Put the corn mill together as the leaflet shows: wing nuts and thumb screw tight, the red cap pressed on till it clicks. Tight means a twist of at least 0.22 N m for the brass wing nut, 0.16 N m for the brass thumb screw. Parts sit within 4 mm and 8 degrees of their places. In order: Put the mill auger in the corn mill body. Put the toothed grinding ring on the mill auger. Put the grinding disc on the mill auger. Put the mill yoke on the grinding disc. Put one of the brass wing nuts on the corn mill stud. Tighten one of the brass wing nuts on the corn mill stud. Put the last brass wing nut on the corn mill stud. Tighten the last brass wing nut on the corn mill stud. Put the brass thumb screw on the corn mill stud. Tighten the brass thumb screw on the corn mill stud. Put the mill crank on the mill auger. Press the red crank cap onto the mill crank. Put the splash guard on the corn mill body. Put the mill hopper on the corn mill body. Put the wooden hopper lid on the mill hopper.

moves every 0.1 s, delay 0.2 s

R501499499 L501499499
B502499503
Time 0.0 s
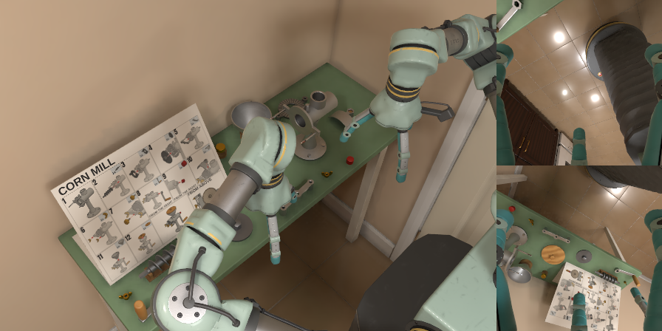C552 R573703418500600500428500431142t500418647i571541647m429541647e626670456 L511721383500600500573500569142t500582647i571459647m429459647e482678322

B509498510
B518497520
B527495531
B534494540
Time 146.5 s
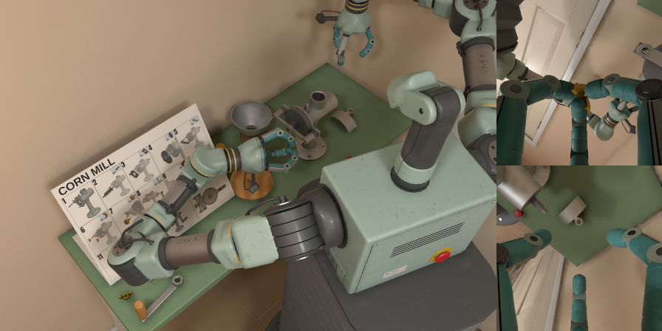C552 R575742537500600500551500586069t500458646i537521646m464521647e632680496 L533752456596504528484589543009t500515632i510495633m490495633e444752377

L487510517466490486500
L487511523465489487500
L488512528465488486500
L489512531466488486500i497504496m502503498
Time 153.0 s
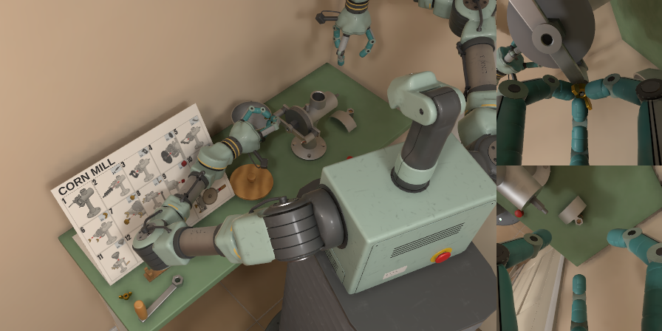C552 R575742537500600500551500586069t500458646i537521646m464521647e632681496 L521769499569503572498600498010t500516632i510494633m491495633e453761392

Lt500501500i501500500m499500500
L501502502498500502500t500502500i501500500m498500500
L501500502498501502500t500504500i502499500m497499500
L501498501498501503500t500505500i503499500m495499500
L502496501497501503500t500510501i511495500m487494500
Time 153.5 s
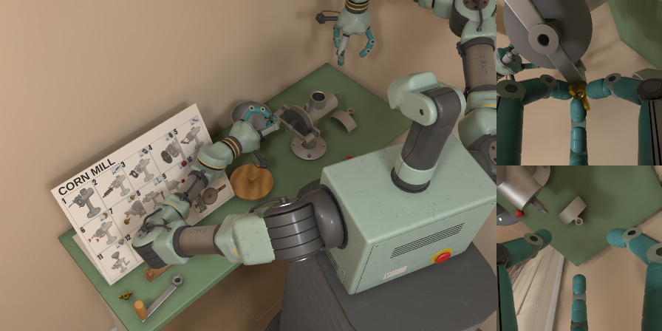C552 R575742537500600500551500586069t500458646i537521646m464521647e632681496 L521769500570505572496600496014t500518632i512492633m490493632e452759393

L502495500497501503500t500514503i520490501m478488501
L502494499497502503500t500516510i524487511m477487512
L502494499497502503500t500518513i517490513m484490513
L502494499497502503500t500511510m492495510
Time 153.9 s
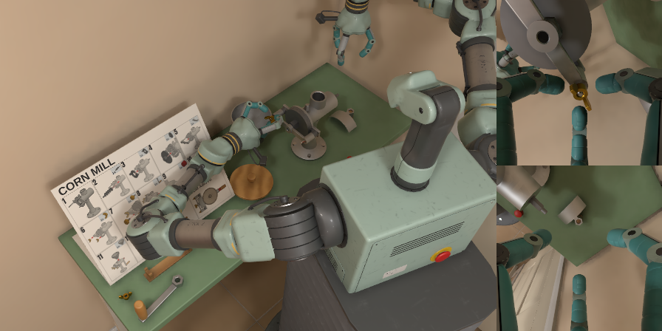C552 R575743537500600500551500586069t500458646i537521646m464521647e633680496 L521769501570510570493599493053t500533637i530483637m470483637e449754396

L502494500497502503500i501499504
L501494499497502504500t500501501
L500493499497502504500
L499493498497501504500
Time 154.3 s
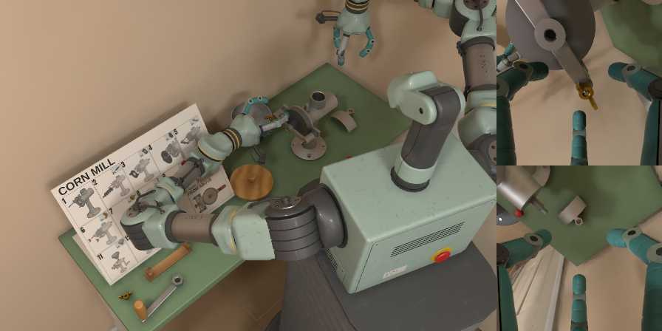C552 R575742537500600500551500586069t500458646i537521646m464521647e633680496 L522767501572515568489599490073t500544647i539478647m461478647e447747399

L499493497497501503500
L498493497497501503500
L498494497497502503500
L499494497
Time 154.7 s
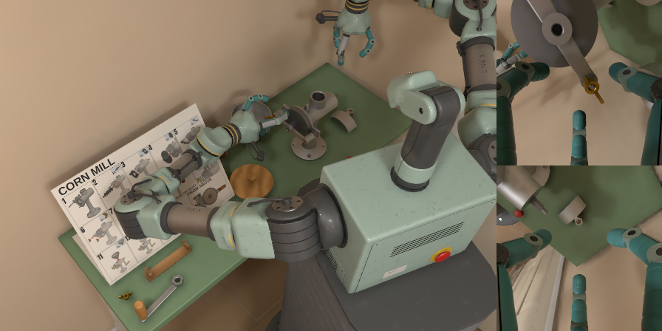C552 R575742537500600500551500586069t500458646i537521646m464521647e633680496 L521766500572521567485598486073t500544647i538478647m461478647e444740401

L499493497498501502500
L499493498
L499494498
L501496498
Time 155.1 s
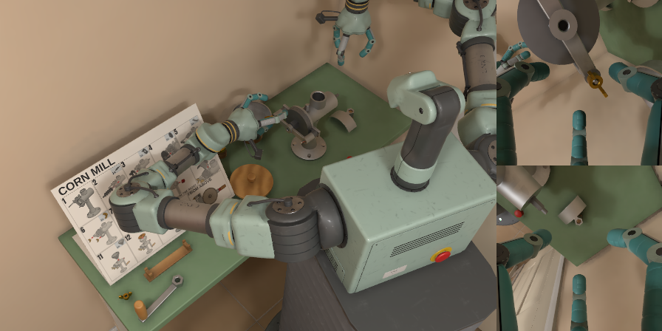C552 R575742537500600500551500586069t500458646i537521646m464521647e633680496 L520764499572524565482597484073t500544647i538478647m461478647e443735402

hold
L501498499
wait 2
L498498501500501500500
L495496502
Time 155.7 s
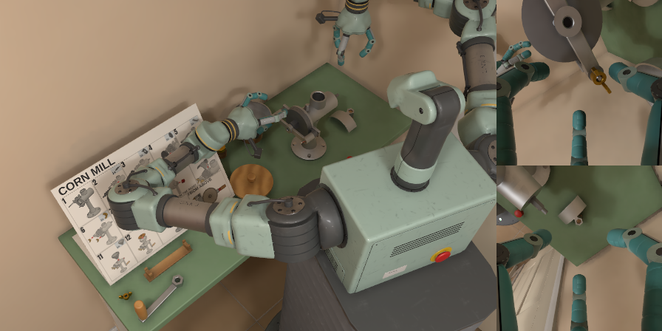C552 R575742537500600500551500586069t500458646i537521646m464521647e633680496 L520763499572524565482597484073t500544647i538478647m461478647e442734402

L493492505
L493487506
L495483505
L499481502
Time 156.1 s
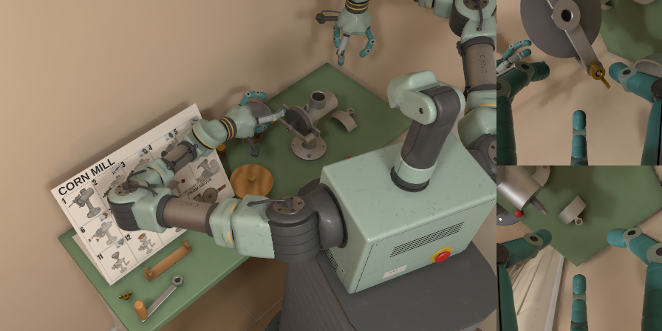C552 R575742537500600500551500586069t500458646i537521646m464521647e633680496 L518762500573524564482597484073t500544647i538478647m461478647e442734402

L503481497
L508483492t500497500
L511489488t500496500
L514494485t500495500
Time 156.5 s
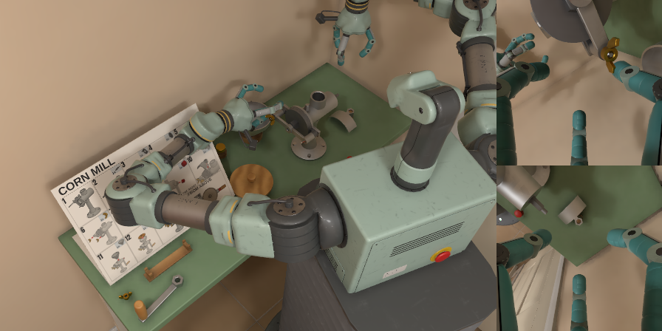C552 R575743537500600500551500586069t500458646i537521646m464521647e633680496 L517756501573524564482597484075t500548647i538478647m461478647e441729402

L514502485t500495499
L513509487
L509515491
L504518496
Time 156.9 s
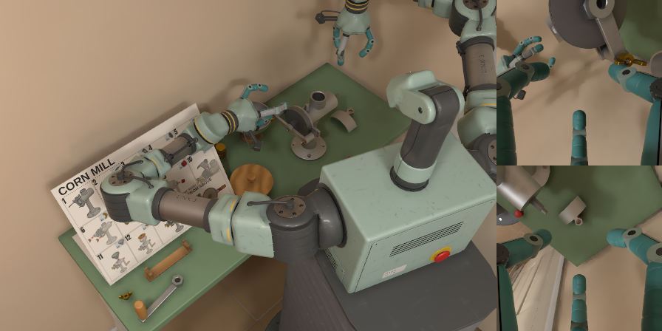C552 R575742537500600500551500586069t500458646i537521646m464521647e633680496 L521755497572524565481597485071t500541646i538478647m461478647e440726401

L498517502t500503501
L494515507t500506501
L491510511t500508501
L488503514t500508501
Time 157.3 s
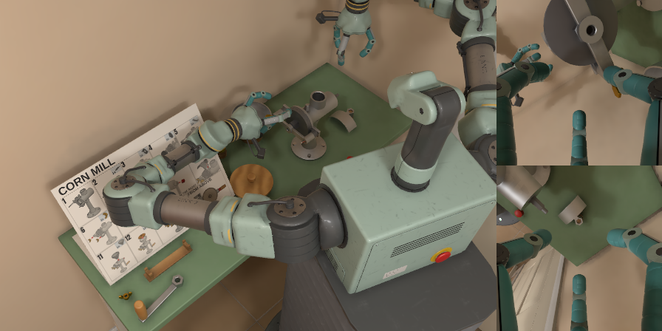C552 R575742537500600500551500586069t500458646i537521646m464521647e632680496 L522761496573524564482597484069t500538646i538478647m461478647e441732401

L488496514t500507501
L489489512
L493483507
L498480502t500498500
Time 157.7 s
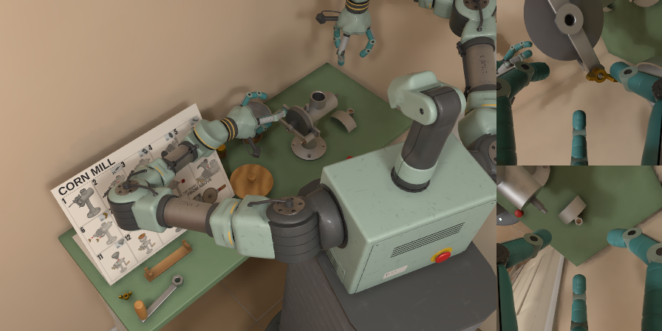C552 R575743537500600500551500586069t500458646i537521646m464521647e632681496 L519762500573524564482597483075t500548647i538478647m461478647e442734402

L503480496t500496500
L508483492t500494500
L511489488t500493500
L513494486t500493499
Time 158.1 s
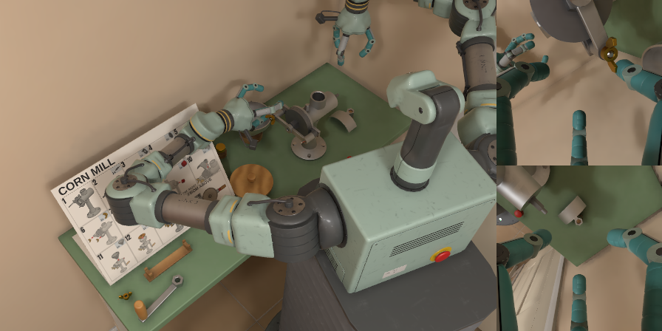C552 R575743537500600500551500586069t500458646i537521646m464521647e633680496 L518756501573524564482597484077t500550647i538478647m461478647e441729402

L514502485t500494499
L513508486t500496499
L510514490
L505517495t500501500
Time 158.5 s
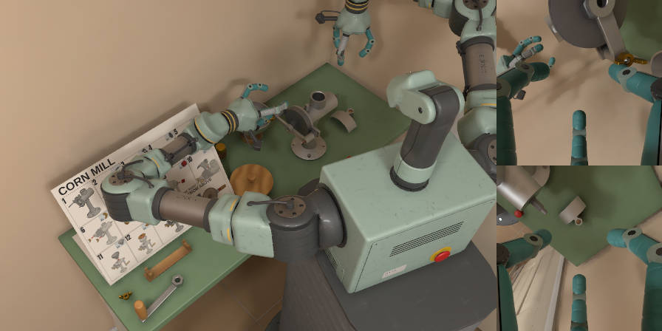C552 R575742537500600500551500586069t500458646i537521646m464521647e633680496 L521755497572524565481597485071t500542646i538478647m461478647e440726402

L499517502t500503501
L495516506t500505501
L491511511500500500500t500508501e507523501
L488505514t500509501
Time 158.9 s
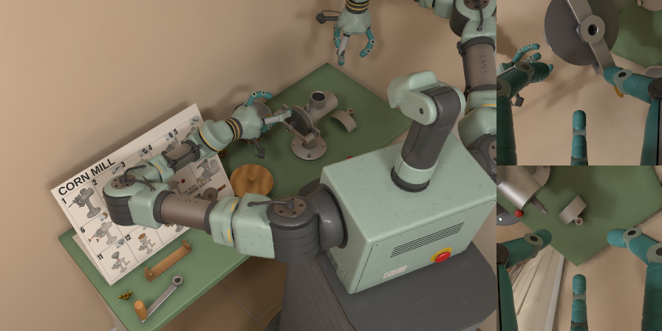C552 R575742537500600500551500586069t500458646i537521646m464521647e632680496 L522760496573524564482597484068t500538646i538478647m461478647e441731401

L488497514t500508501
L489490512
L493483508
L497480503t500498500
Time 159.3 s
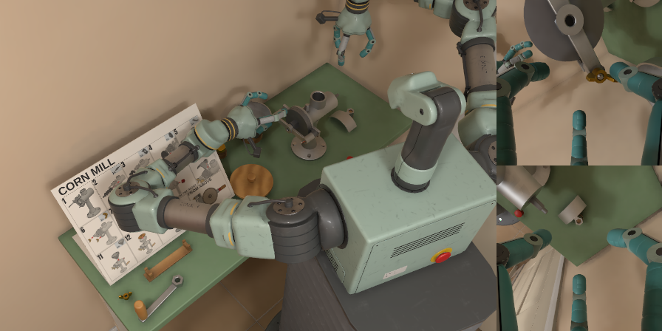C552 R575743537500600500551500586069t500458646i537521646m464521647e632681496 L519762500573524564482597484075t500548647i538478647m461478647e443735402

L503480496t500496500
L507483492t500495500
L511488488t500494500
L513494486t500493500
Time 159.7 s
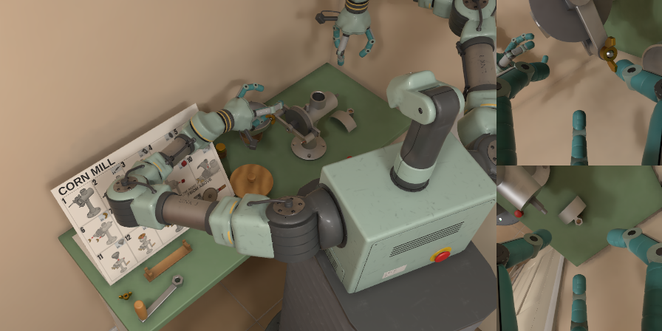C552 R575742537500600500551500586069t500458646i537521646m464521647e633680496 L518756502573524564482597484076t500550647i538478647m461478647e441730402

L514501485t500493499
L513508487
L511514490
L506517494
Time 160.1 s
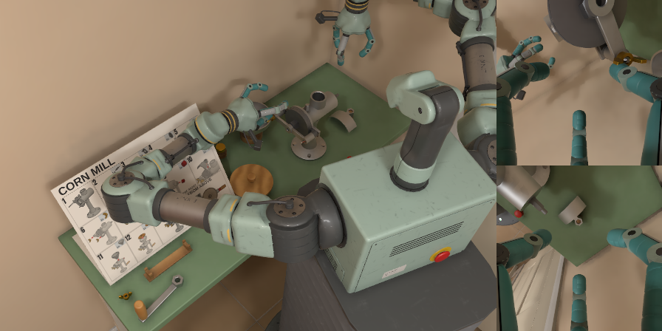C552 R575742537501600500551500586069t500458646i537521646m464521647e633680496 L521755498572524565481597485071t500542646i538478647m461478647e440727402

L500517500t500503501
L495516506t500505501
L492512510t500508501
L489505514t500509501
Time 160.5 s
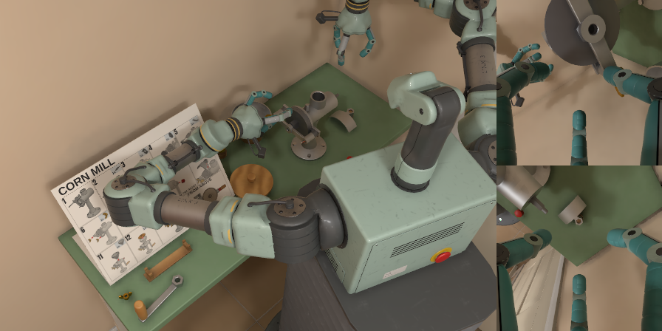C552 R575742537500600500551500586069t500458646i537521646m464521647e632681496 L523760496573524564481597485068t500537646i538478647m461478647e442732401

L488497515t500508501
L488490513
L492484508t500502500
L497480503t500499500
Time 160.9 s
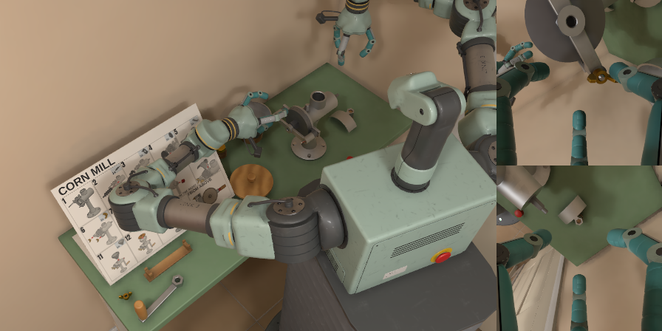C552 R575743537500600500551500586069t500458646i537521646m464521647e632681496 L519762501573524564482597484075t500548647i538478647m461478647e443735402

L503481496t500497500
L507482492t500495500
L510487488t500494499
L513493486t500493499
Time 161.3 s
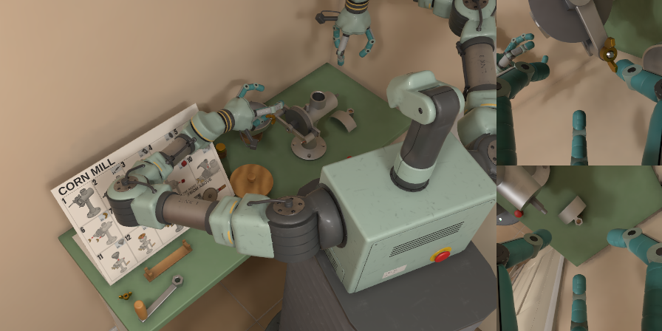C552 R575743537500600500551500586069t500458646i537521646m464521647e633680496 L518757502573524564482597484077t500550647i538478647m461478647e441730403

L514501485t500493499
L513507486
L510514490t500498500
L506517495
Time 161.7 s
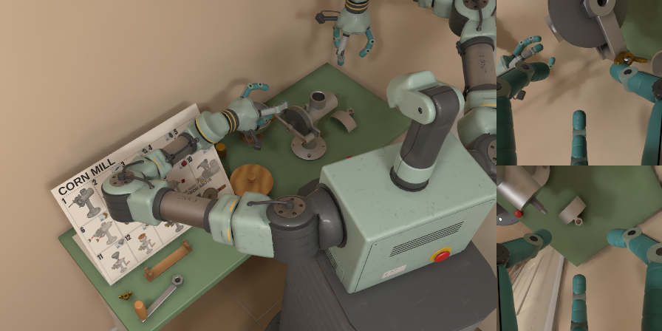C552 R575742537500600500551500586069t500458646i537521646m464521647e633680496 L521755498572524565481597485071t500542646i538478647m461478647e440727402

L501518501t500503501
L496516505t500505501
L492512510t500508501
L489506513t500509501
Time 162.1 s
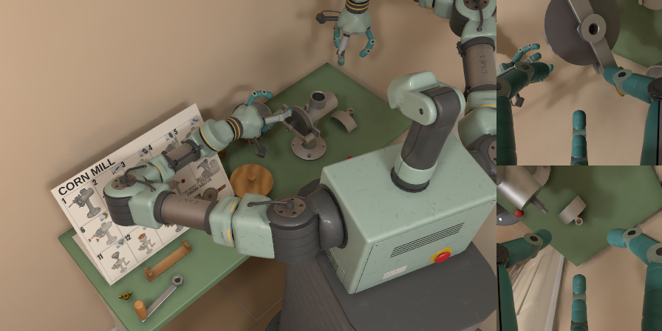C552 R575742537500600500551500586069t500458646i537521646m464521647e632681496 L523760496573524564481597485068t500538646i538478647m461478647e442732401

L489499512t500507501
L491496509t500505501
L495495505
hold
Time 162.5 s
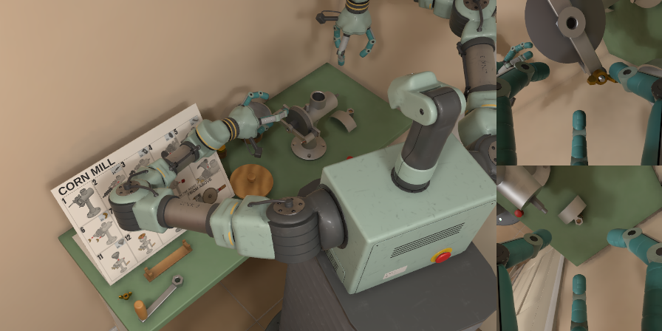C552 R575743537500600500551500586069t500458646i537521646m464521647e632681496 L520763500573524564482597484075t500547647i538478647m461478647e443735402

Lt500497499
Lt500495499
Lt500494499
L500498498t500500499i496502496m504502496
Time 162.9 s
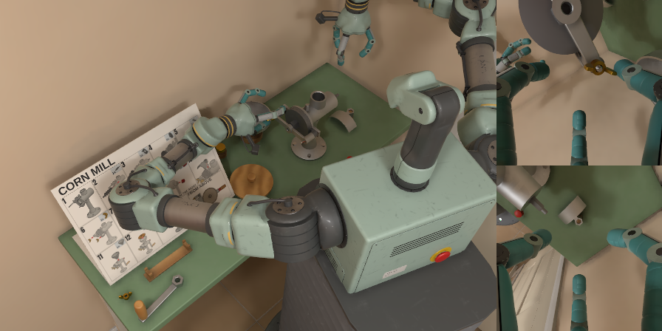C552 R575742537500600500551500586069t500458646i537521646m464521647e633680496 L519762501573524564482597484077t500550647i538478647m461478647e443735402

L494499492t500501500i490506487m510506487
L488501486502500501500i490506487m510506487
L488504485510500505500i491505491m509505491
L494507489518501510500t500496500i499500501m501500501
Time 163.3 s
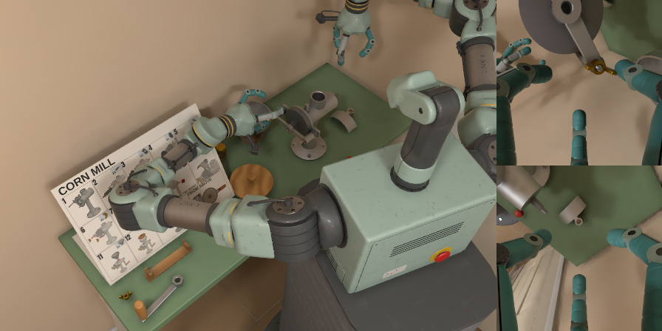C552 R575743538500600500551500586069t500458646i537521646m464521647e633680496 L518762500573524564482597484065t500551647i530482638m470483638e442735399

L501511493527500515500t500484498i492505498m508505498
L505514496531500518500t500493499i496503499m504502499
L506515496530499517500t500493493i500500498m501500498
L505513497526498515500t500493490i500500499m500500499
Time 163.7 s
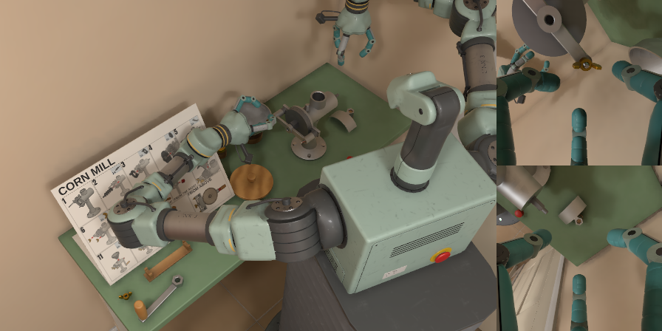C552 R575742537500600500551500586069t500458646i537521646m464521647e633681496 L515765497570518569469595507047t500541646i523487634m477487634e444747392

L503509497519498511500t500497497
L503505498512498508500t500500499m501501500
L501501499506499504500t500495495
L502499499503499502500t500493493
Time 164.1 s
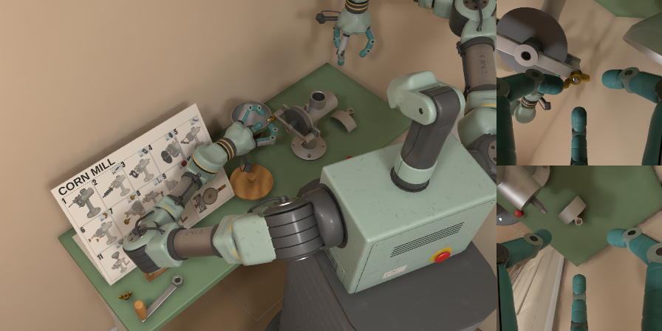C552 R575742537500600500551500586069t500458646i537521646m464521647e632681496 L516769496567508574453582533043t500536639i523487632m477487632e451760387

L501499499t500494495
Lt500497498
Lt500496499
L502498500t500494497i493504496m507504496
